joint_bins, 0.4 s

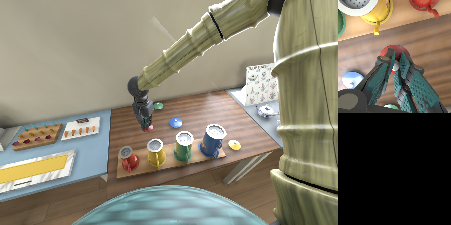R joints 129 8 52 116 -61 -50 -76, 566 103 970, 1 0 -100, 35 94 0, 11. Torso joints 639. Base. Camera 131 -3 1489, 70 -2 -71, -3 -100 0

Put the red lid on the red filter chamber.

140 109 146 143 135 134 160 1 127 128 128 128
